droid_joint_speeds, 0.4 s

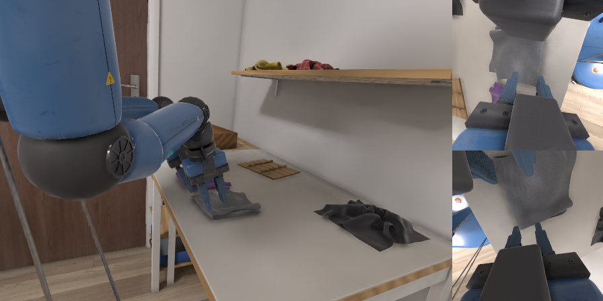R joints -52 3 95 -15 -86 -38, 382 81 51, 32 0 -95, 95 0 32, 32. L joints 10 -24 116 21 -72 -107, 374 189 54, 41 -28 -87, -90 1 -43, 40. Torso joints 704. Base. Camera 134 -460 336, 43 87 -25, 90 -42 8

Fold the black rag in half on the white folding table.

[0.13, 0.01, 0.22, 0.14, -0.30, -0.18, 0.50, -0.06, 0.09, 0.18, -0.08, -0.39, 0.21, 0.53, 0.000, 0.000, 0.000, 0.000]
